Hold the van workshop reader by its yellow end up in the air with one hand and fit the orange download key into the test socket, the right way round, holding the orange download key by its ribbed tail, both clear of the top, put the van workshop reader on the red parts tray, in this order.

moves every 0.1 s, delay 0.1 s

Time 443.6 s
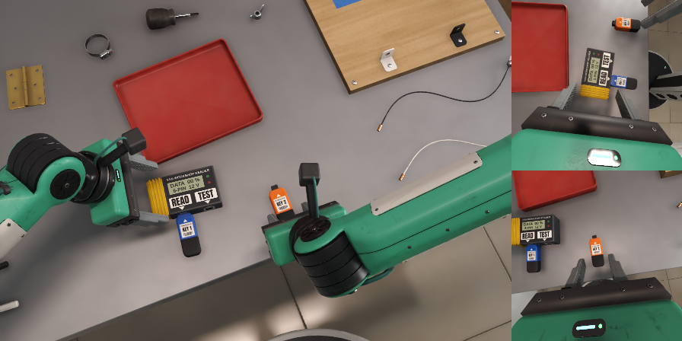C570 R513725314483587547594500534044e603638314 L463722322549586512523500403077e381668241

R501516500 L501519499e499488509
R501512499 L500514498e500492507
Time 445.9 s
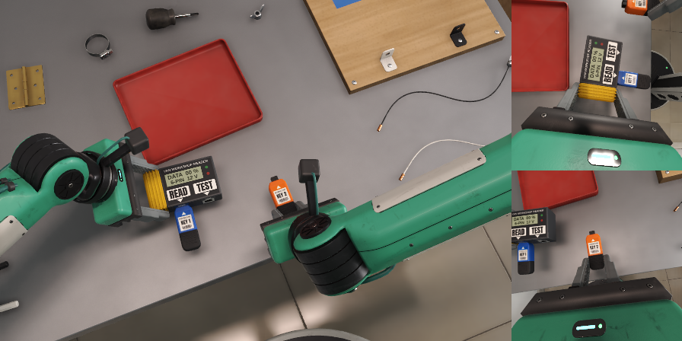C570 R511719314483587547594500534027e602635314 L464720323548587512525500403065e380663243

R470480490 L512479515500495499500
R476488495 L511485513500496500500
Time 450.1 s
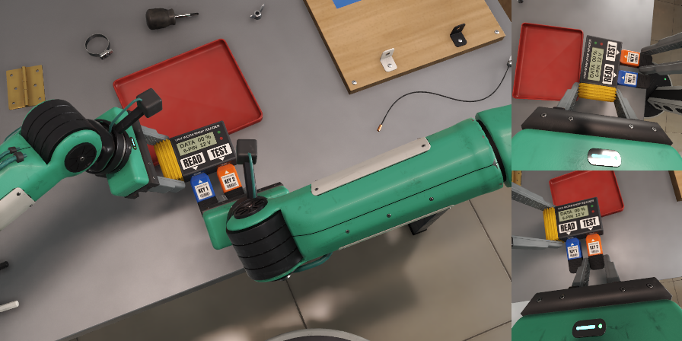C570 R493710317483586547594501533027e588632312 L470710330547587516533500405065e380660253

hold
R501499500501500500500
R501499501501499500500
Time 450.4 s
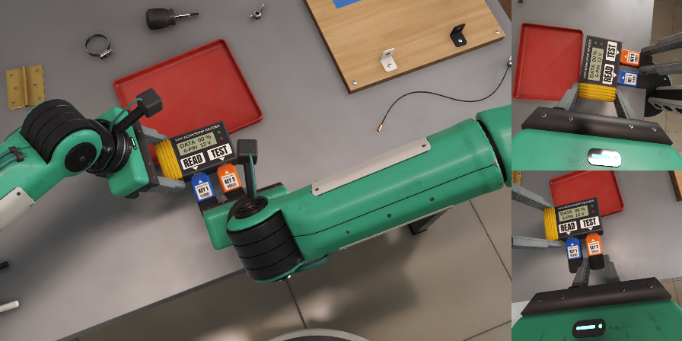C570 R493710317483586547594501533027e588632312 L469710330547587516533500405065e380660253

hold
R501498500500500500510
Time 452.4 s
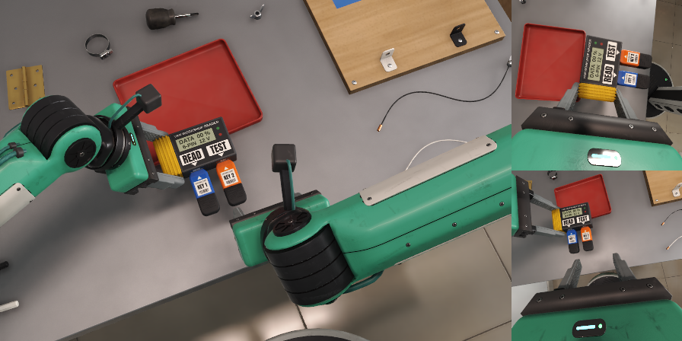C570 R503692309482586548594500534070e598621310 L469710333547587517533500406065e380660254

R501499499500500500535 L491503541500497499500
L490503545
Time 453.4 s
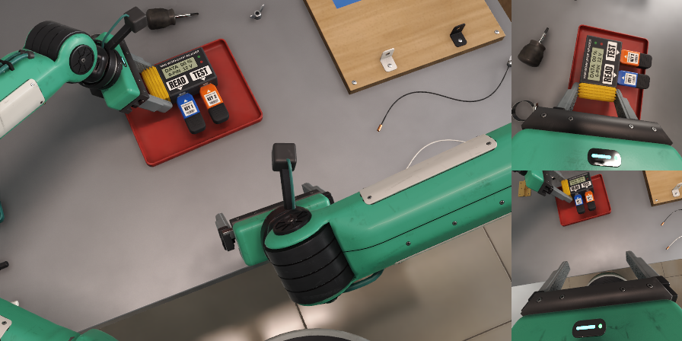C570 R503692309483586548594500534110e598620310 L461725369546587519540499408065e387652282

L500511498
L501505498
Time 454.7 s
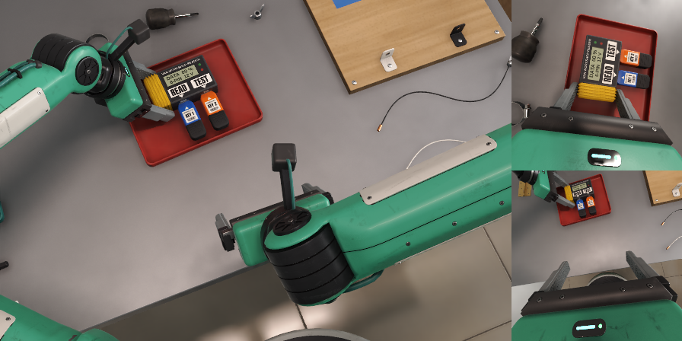C570 R503692309483586548594500534110e598621310 L461730368546587520540500408072e388653283

L501475499
L500467499
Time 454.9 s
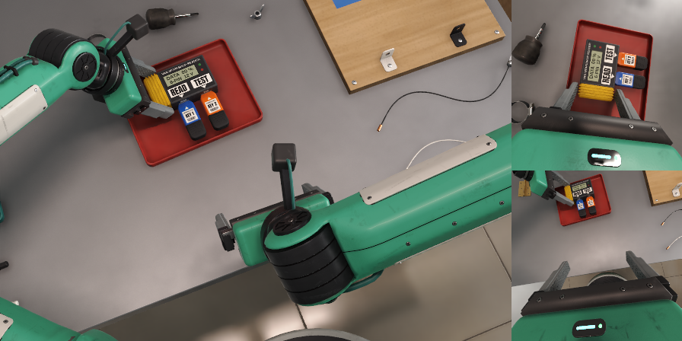C570 R503692309483586548594500534110e598620310 L461726368546587520540500409072e388653282

L498460498
L496459497
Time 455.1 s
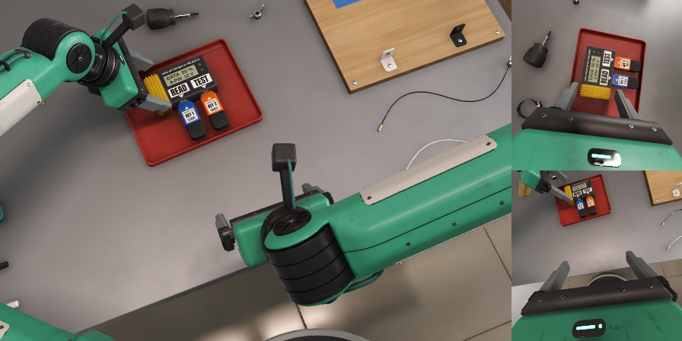C570 R503692309483586548594500534110e598620310 L461719368546587520540500408072e387652280

L496465496
L497475497499501500538
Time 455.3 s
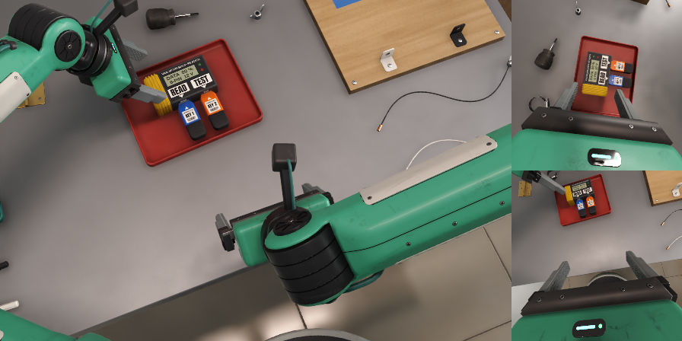C570 R503692309483586548594500534110e598620310 L459711368546587520540500409072e386652278

L498484498
L499491499500500500500
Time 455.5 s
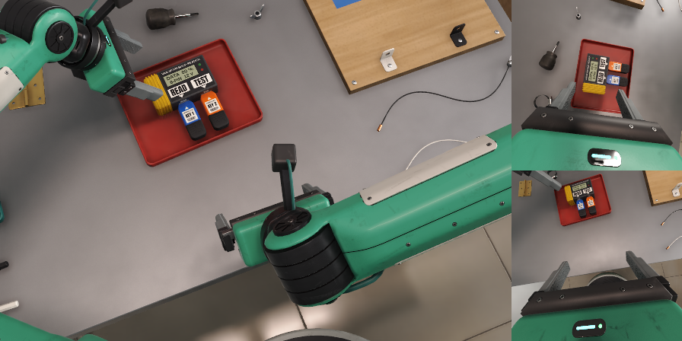C570 R503692309483586548594500534110e598620310 L459706367546587519540499408090e386652277

hold
hold
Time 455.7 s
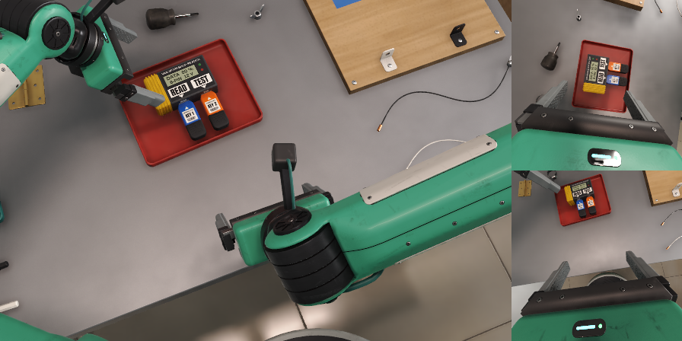C570 R503692309483586548594500534110e598621310 L458705367546587519540499408110e386652277

hold
hold
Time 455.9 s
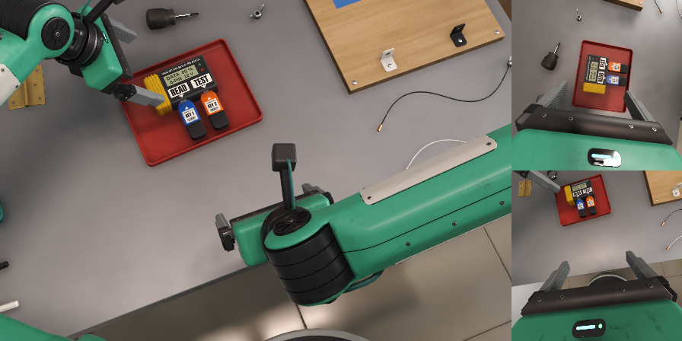C570 R503692309483586548594500534110e598621310 L458705367546587519540499408110e385652277

hold
hold
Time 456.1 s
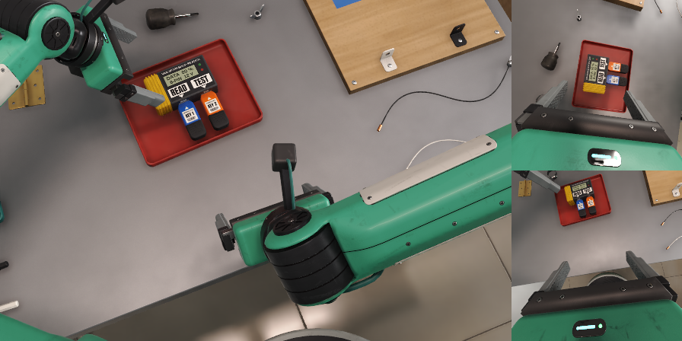C570 R503692309483586548594500534110e598620310 L458705367546587519540499408110e385652277

hold
hold
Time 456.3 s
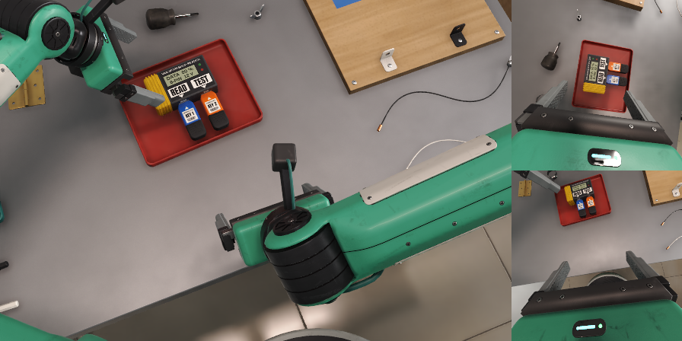C570 R503692309483586548594500534110e598620310 L458705367546587519540499408110e385652277

hold
hold
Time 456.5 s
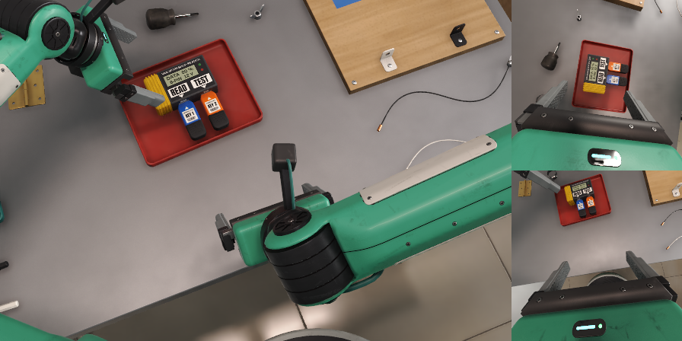C570 R503692309483586548594500534110e598620310 L458705367546587519540499408110e385652277

done
